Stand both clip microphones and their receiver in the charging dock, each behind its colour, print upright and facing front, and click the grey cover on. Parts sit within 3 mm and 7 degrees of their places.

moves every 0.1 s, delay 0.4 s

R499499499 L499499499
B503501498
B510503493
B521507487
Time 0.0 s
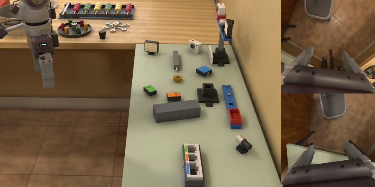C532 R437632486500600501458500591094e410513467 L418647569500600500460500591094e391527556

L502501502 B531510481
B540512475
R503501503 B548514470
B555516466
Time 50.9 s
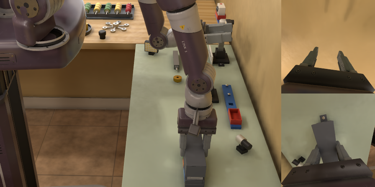C532 R537677458499600501400499502049e508557465 L573627546596483478522500597064e488575566

R498512501
hold
hold
R498505501
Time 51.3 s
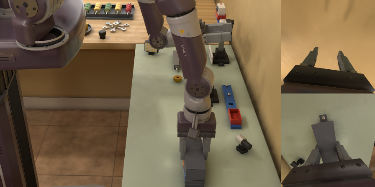C532 R537678458500600501400500502049e508559465 L573627546596482478522500597064e488575566

R498499501
R498498501
hold
hold
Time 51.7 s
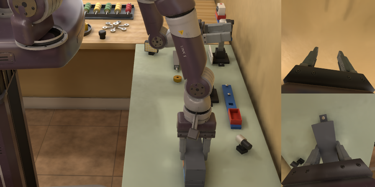C532 R537678458500600501400500502049e508559465 L573627547596482478522500597064e488575566

hold
R499499501500500501521
hold
R499497501
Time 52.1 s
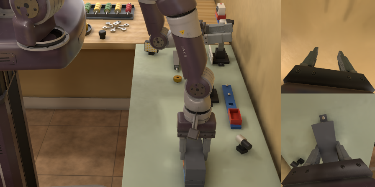C532 R537678458500600501400500502049e508558465 L573627546596483478522500597064e488575566

R499494501
R499487501
R499479500
R499469500
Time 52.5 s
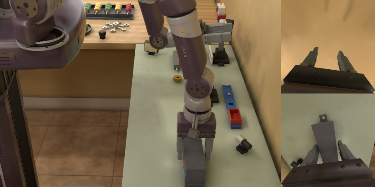C532 R537678458500600501400500502070e508558465 L573627546596483478522500597064e488575566

R499463501
R499467501
R499477500
R499488500
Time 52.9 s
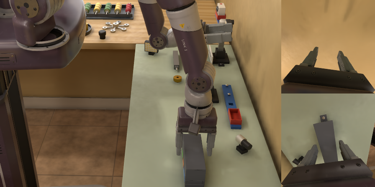C532 R537672458500600501400500502070e506550466 L573627546596483478522500597064e488575566

hold
hold
hold
hold
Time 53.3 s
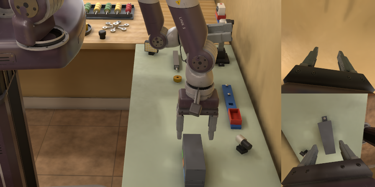C532 R537659458500600501400500502070e503542466 L573627546596483478522500597064e488575566

hold
hold
hold
hold
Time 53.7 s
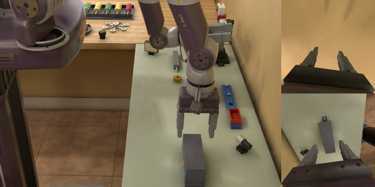C532 R537659458499600501400499502070e503542466 L573627546596483478522500597064e488575566

hold
hold
hold
hold
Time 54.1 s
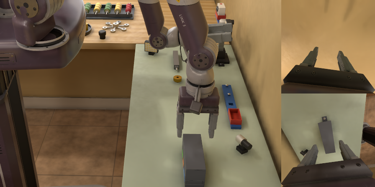C532 R537659458499600501400499502070e503542466 L573627546596483478522500597064e488575566

hold
hold
hold
hold
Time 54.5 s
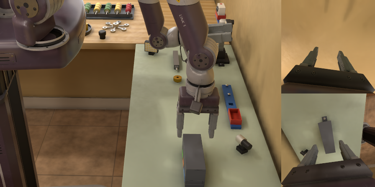C532 R537659458499600501400499502070e503542466 L573627546596483478522500597064e488575566

done
